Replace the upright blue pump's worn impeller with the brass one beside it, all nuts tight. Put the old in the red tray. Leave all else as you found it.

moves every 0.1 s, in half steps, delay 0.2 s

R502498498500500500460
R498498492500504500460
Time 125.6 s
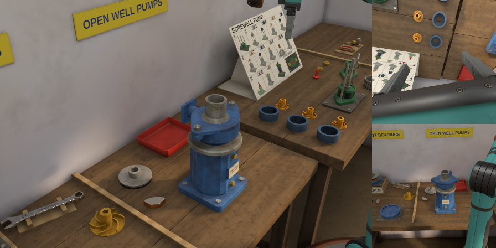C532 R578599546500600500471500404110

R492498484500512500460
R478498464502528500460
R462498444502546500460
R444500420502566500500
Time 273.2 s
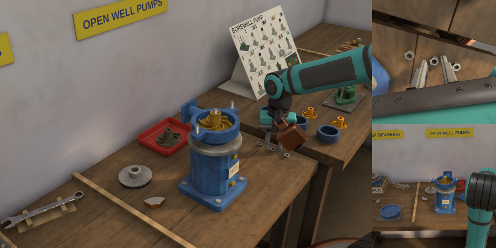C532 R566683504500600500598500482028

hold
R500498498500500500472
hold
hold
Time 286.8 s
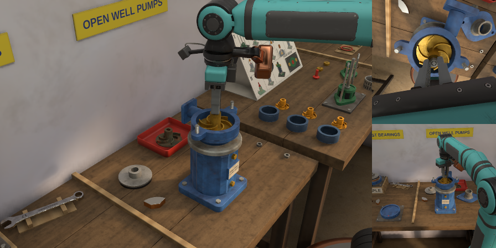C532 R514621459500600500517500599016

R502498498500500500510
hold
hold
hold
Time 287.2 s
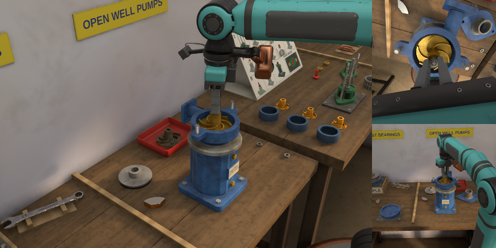C532 R514621459500600500519500598017

R500498500500478500500
R500496500500436500500
R502498500500396500500
R502498498500372500500
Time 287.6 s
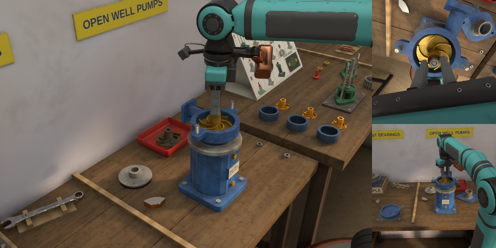C532 R514621459500600500512500599026

R502498498500364500500
R502498498500362500500
R502498500502362500500
R502498500502362502500
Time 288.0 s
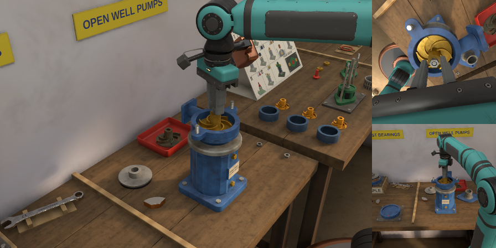C532 R514621459500600500449500586026

R502498500500364502500
R502498498500364500500
R502498500500364500500
R502498498500362500500
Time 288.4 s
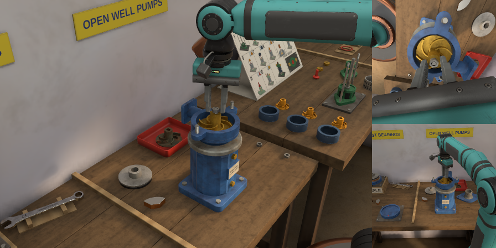C532 R514621459500600500402500520026

R502498500500362502500
R502498500500362502500
R502498500500364500500
R502496498500364500500
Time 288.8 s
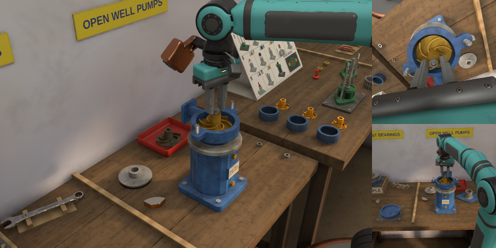C532 R514621459500600500419500441026

R502498498500364500500
R502498500500362500500
R502498500500362500500
R502498500498362500500
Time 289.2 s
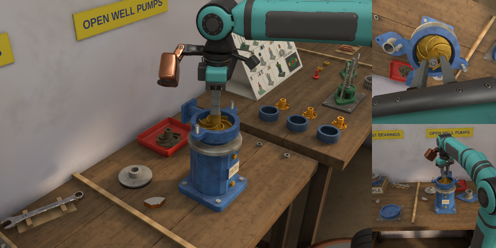C532 R514621459500600501499501400026

R502498500498364500500
R502498500500364500500
R502498500500364500500
R502498498500362498500
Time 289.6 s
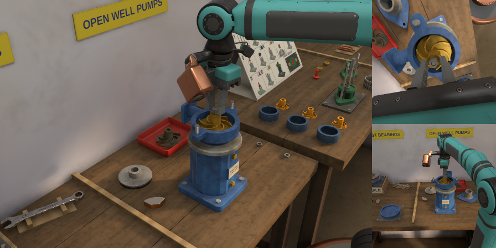C532 R514621459500600500573500432026

R502498498500362498500
R500498498500376500500
R502498500500418500500
R502498500500462500474
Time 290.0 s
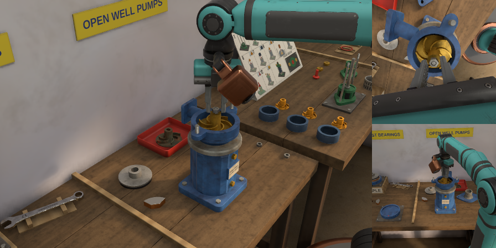C532 R514621459500600500600500498026

hold
hold
hold
R502498500500514500500
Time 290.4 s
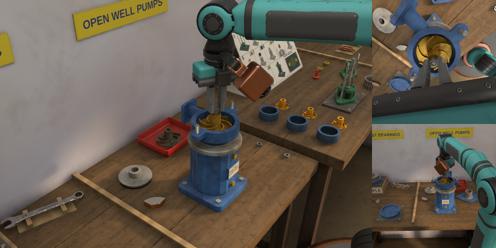C532 R514621459500600500594500533016

R502498500500554500500
R502498498500598500500
R502498498500626500500
R502498498500634500500
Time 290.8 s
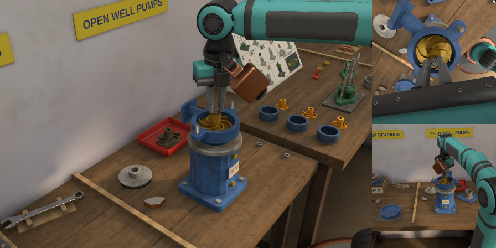C532 R514621459500600500599500516016

R502498498500636500500
R502498500500636500500
R502498498500638500500
R502498498500638500500
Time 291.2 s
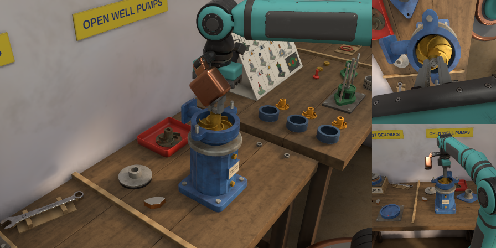C532 R514621459500600500586500448016

R502498498500638500500
R502498498500636500500
R502498498500636500500
R502498498500636500500
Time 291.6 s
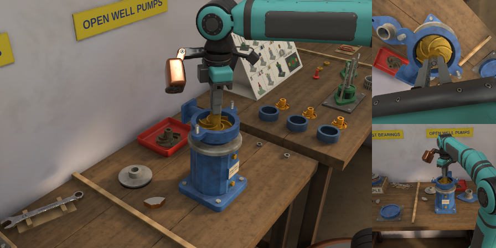C532 R514621459500600500519500402016

R502498498500638500500
R502498498500638500500
R502498498500638500500
R502498498500636500500
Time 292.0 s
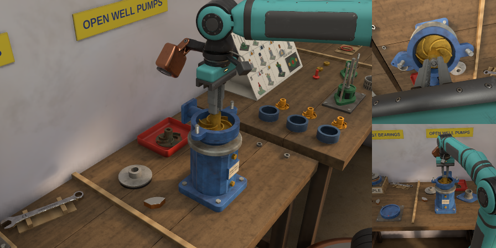C532 R514621459500600500441500420016

R502498498500636500500
R502498498500636500500
R502498498500638500500
R502498498500638500500
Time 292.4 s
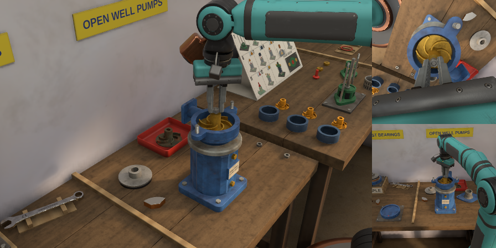C532 R514621459500600500401500490016

R502498498500638500500
R502498498500636500500
R500498498500636500500
R500498498500636500500
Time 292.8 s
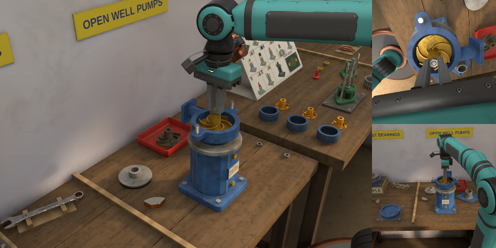C532 R514621459500600500433500574016

R500498498500630500500
R500498498500592500500
hold
hold
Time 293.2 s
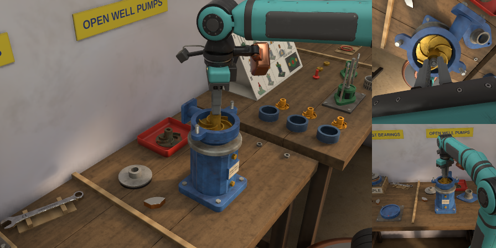C532 R514621459500600500506500600016

hold
R500496498500500500500
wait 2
R502498498500500500500
hold
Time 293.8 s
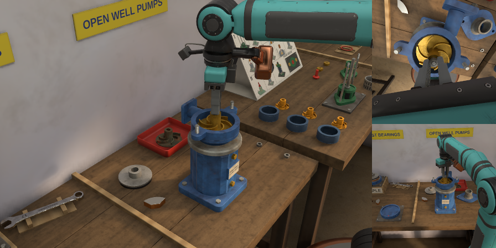C532 R514621459500600500519500598016

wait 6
R502498498500500500510
hold
hold
hold
hold
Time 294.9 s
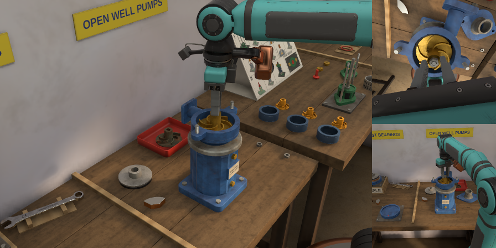C532 R514621459500600500519500598026

R502498500500474500500
R500498500500434500500
R500496500500400500500
R500496500500378500500
R502498498500368500500
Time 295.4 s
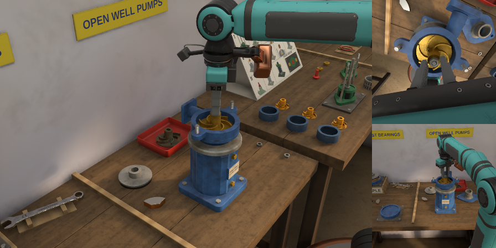C532 R514621459500600500504500600026

R502498498500364500500
R502498498500364502500
R502498500500364502500
R502498500500362502500
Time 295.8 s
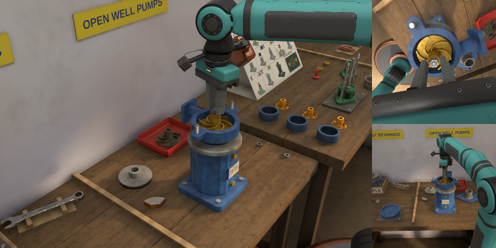C532 R514621459501600500434501575026

R502498500502362500500
R502498498502362500500
R502498498500364500500
R502498498500364500500
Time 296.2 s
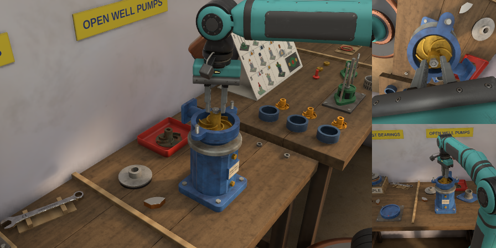C532 R514621459500600500400500502026

R502498500500364502500
R502498500500362502500
R504498500498362500500
R502498500500362500500
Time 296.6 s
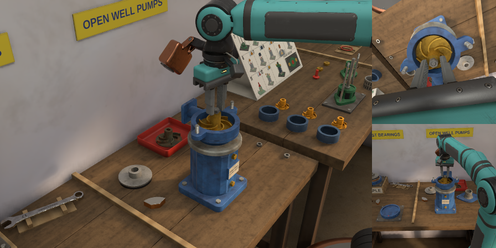C532 R514621459500600501431501428026

R502498500500364500500
R502498500500364500500
R502498500500364500500
R500498500500362500500
